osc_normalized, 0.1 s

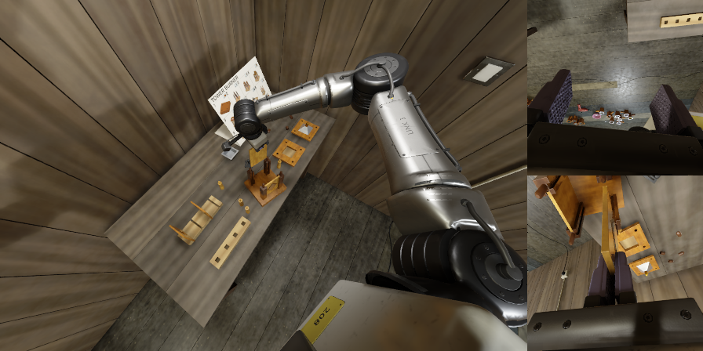R 530 -285 1105, 0 -22 -98, 100 -5 2, 5. L 352 380 1467, 0 0 -100, 0 -100 0, 94. Base. Head -40 63. Camera 208 -41 1647, 35 -29 -89, -65 -76 0

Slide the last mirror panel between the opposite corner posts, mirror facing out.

[0.000, 0.001, -0.014, 0.000, 0.000, 0.000, 0.99, 0.000, 0.000, 0.000, 0.000, 0.000, 0.000, -1.00, 0.000, 0.000, 0.000, 0.000, 0.000]
